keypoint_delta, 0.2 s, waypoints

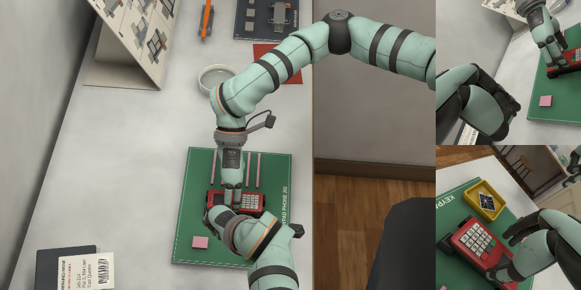R 46 1127 862, 0 100 0, -8 0 -100, 45, tips 12 10 106, 18 69 106, 3 66 106. L 15 1043 707, -12 98 16, 59 21 -78, 0, tips 18 -37 68, 15 -38 104, 5 -37 63. Base. Camera 1185, 1 75 66, 100 -1 0

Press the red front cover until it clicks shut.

R502493500499501504498501495t500501499i500500499m501501499 L501499500500500499500500499t500500500i500498500m500500500 B500500500
